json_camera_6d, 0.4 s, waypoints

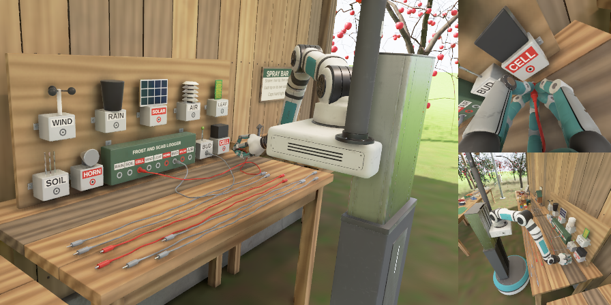R 36 -12 1883, -80 20 57, 25 97 0, 5, tips 0 -15 143, 12 -2 145, 6 7 142, -5 6 142, -9 -3 145. Base. Camera 514, 6 -97 -25
{"arm": {"position": [0.036, -0.012, 1.883], "rotation": [0.551, -0.136, 0.824, 0.245, 0.969, -0.004], "gripper": 0.005, "thumb": [0.000, -0.015, 0.143], "index": [0.012, -0.002, 0.145], "middle": [0.006, 0.007, 0.142], "ring": [-0.005, 0.006, 0.142], "little": [-0.009, -0.003, 0.145]}, "base": [0.000, 0.000, 0.000]}

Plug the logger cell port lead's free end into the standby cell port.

{"arm": {"position": [0.017, -0.005, 1.895], "rotation": [0.507, -0.176, 0.843, 0.227, 0.972, 0.066], "gripper": 0.018, "thumb": [0.000, 0.006, 0.128], "index": [-0.025, 0.008, 0.111], "middle": [-0.013, -0.018, 0.114], "ring": [0.013, -0.019, 0.115], "little": [0.026, 0.009, 0.110]}, "base": [0.000, 0.000, -0.001]}
